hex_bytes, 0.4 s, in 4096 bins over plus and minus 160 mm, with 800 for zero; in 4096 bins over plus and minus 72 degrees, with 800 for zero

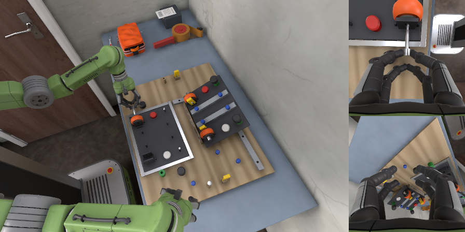R -36 679 74, 11 95 29, -93 0 36, 40, tips 18 -28 146, 18 28 146, -18 28 146, -18 -28 147. L -268 802 524, 11 95 -31, -94 0 -33, 8, tips 18 11 145, 18 -13 145, -18 -4 146, -18 5 145. Base. Camera 856, -7 87 49, 100 8 0

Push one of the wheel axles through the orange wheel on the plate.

800800800800800800AED80080080080080080080080080080080080081F7F980E800800800FFF800800800800800800800800800800800800800800800
